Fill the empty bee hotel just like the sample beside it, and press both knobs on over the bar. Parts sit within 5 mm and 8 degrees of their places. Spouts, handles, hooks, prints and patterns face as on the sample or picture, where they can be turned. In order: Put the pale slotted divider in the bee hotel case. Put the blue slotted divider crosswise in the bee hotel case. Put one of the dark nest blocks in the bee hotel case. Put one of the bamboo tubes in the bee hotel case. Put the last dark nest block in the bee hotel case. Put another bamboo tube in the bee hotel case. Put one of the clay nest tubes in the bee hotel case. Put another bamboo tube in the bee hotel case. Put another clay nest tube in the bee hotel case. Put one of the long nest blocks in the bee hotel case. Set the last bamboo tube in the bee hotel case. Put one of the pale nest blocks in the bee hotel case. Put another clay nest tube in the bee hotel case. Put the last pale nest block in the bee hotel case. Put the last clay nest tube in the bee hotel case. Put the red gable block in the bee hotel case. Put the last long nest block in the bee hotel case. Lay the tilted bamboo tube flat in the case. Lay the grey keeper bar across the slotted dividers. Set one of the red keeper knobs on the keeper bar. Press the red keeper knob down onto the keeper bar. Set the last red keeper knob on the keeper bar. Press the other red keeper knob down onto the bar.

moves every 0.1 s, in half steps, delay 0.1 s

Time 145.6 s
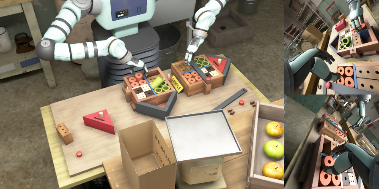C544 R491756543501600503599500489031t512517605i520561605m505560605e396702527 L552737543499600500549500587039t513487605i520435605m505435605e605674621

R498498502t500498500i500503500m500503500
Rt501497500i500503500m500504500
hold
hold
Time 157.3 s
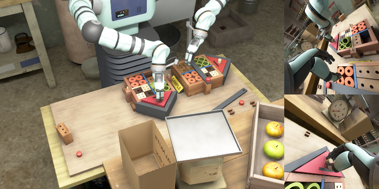C544 R514755502498600500490500400009t513527604i521548605m505550605e449681525 L552737543499600500549500587039t513487605i520435605m505435605e605673621

R498504502t500499500i500502500m500501500
R496500500t500498500i500502500m500502500
Rt500498500i500502500m500502500
Rt500494500i500507500m500506500
Rt500496500
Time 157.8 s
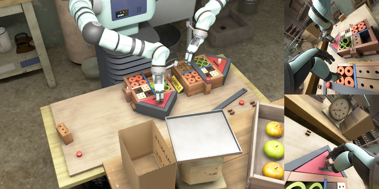C544 R514756502498600500490499400014t513525605i521550605m505552605e449682525 L552737543499600500549500587039t513487605i520435605m505435605e605673621

Rt500498500i499505500
R498494502
R492486501t500494500i499507500m500507500
R478476496500504500500t500489500i500512500m500512500
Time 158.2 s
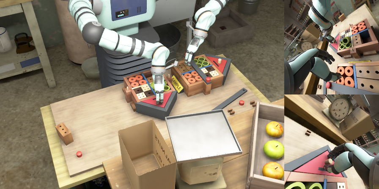C544 R514756502498600500490499400023t513521605i520557605m505557605e449682525 L552737543499600500549500587039t513487605i520435605m505435605e605673621

R447476484500512500500
R418484473500518500500
R402490470500522498500
R398492468500522498500
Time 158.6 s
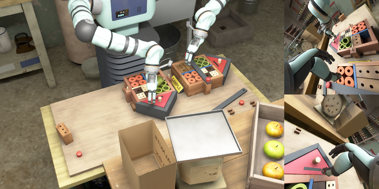C544 R504752498498600500483499402044t512511605i520568605m505568605e440678523 L552737543499600500549500587039t513487605i520435605m505435605e605673621

R396494468500522500500
R396494468500524502500
R398494466500524500500
R398496466500522500500
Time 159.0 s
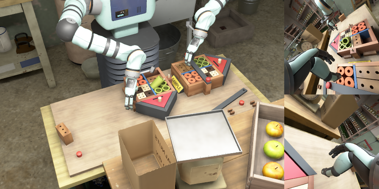C544 R479751490499600500464499407046t512510605i520569605m505569605e419674522 L552737543499600500549500587039t513487605i520435605m505435605e605673621

R398498468500522500500
R398498468500522500500e443494511
R398496468500524500500
R398496468500524500500
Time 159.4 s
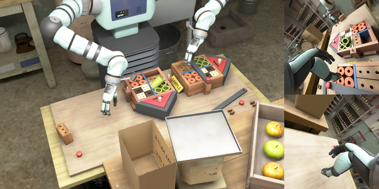C544 R460751483500600500450500413046t512510605i520569605m505569605e407673524 L552737543499600500549500587039t513487605i520435605m505435605e605673621

R400500468500522500500
R400500468500522502500
R398500468500522502500
R398504468500522500500
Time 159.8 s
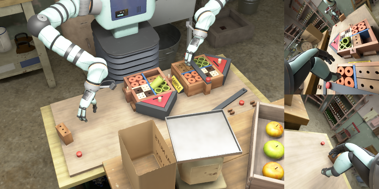C544 R437752476500600500436500423046t512510605i520569605m505569605e395673528 L552737543499600500549500587039t513487605i520435605m505435605e605673621

R402506468498522500500
R410508471498520500500
R435510481498516500500
R461512489500510500500
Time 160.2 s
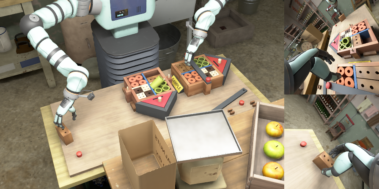C544 R414754468500600500423501436046t512510605i520569605m505569605e386675532 L552737543499600500549500587039t513487605i520435605m505435605e605673621

R482508497
hold
R502498502
hold
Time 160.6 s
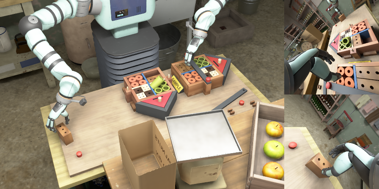C544 R410756467500600501421501438046t512510605i520569605m505569605e386676532 L552737543499600500549500587039t513487605i520435605m505435605e605673621

hold
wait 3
R504496502
hold
hold
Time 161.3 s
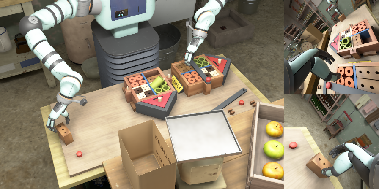C544 R411756467500600501422501438046t512510605i520569605m505569605e386677532 L552737543499600500549500587039t513487605i520435605m505435605e605673621

hold
R502508502
R502520504t500504500i500497500m500497500e515510489
R502524504t500506500i500495500m500495500
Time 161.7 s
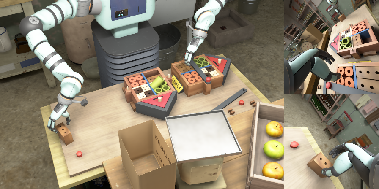C544 R411759467500600501421501438045t512511605i520568605m505568605e387677531 L552737543499600500549500587039t513487605i520435605m505435605e605673621

R502522502i500495500m500495500
R500512502t500505500i500495500m500495500
Rt500504500i500495500m500495500
Rt500499500i500495500m500495500
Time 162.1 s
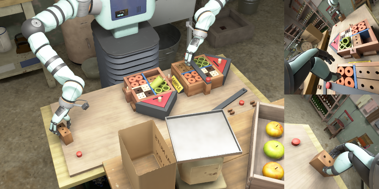C544 R412762467500600501421501438034t513516605i520562606m505562606e388679530 L552737543499600500549500587039t513487605i520435605m505435605e605673621

Rt500502500i500499500m500499500
Rt501508499i499498500m500498499
R500498502t501513497i499497499m500497498
Ri499496499
Rt501512498i500493499m500494499
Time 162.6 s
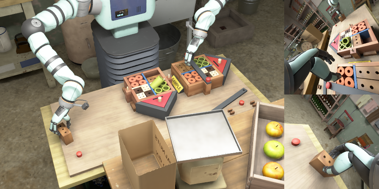C544 R412762467500600501421501438032t513517605i520562606m505562605e388679530 L552737543499600500549500587039t513487605i520435605m505435605e605673621

R500488502m500493499
R500470502
R509448511498498502500
R524424524500492502500
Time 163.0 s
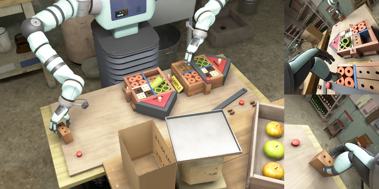C544 R412760467500600500421501438032t513517605i520561606m505561606e387678531 L552737543499600500549500587039t513487605i520435605m505435605e605673621

R543418538502484500500
R560430553502476500500
R571448562504472500500
R577460566504470500500
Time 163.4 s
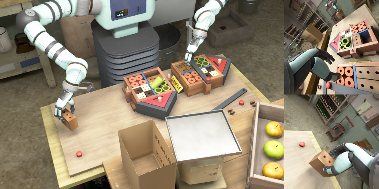C544 R422743476500600500431500428032t513517605i521561606m505561606e384669535 L552737543499600500549500587039t513487605i520435605m505435605e605673621

R581470571504470500500e518480495
R583478571504468500500e527482490
R584484573506468500500e531484486
R584486573506468500500
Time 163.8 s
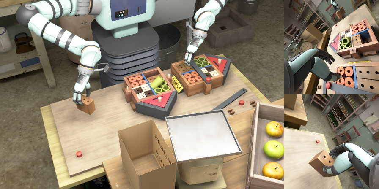C544 R437738489499600502447501415032t513517605i521561606m505561606e386665534 L552737543499600500549500587039t513487605i520435605m505435605e605674621

R584490573504468500500
R584492573504468498500
R584496573506468498500
R582498573506468498500
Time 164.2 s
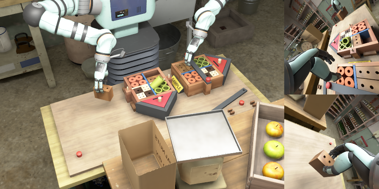C544 R458736506498600505472504404032t513517605i521561606m505561606e399662529 L552737543499600500549500587039t513487605i520435605m505435605e605673621

R582498573504466498500
R582498573504468498500
R582500573504468498500
R583500571504468496500
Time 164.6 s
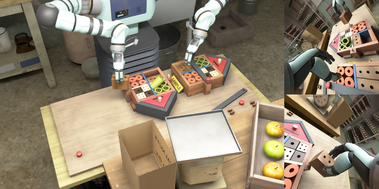C544 R474737520496600507493507400032t513517605i521561606m505561606e410661526 L552737543499600500549500587039t513487605i520435605m505435605e605673621

R583500571506468496500
R581504571506468496500
R581508571504468496500
R579512569504470496500
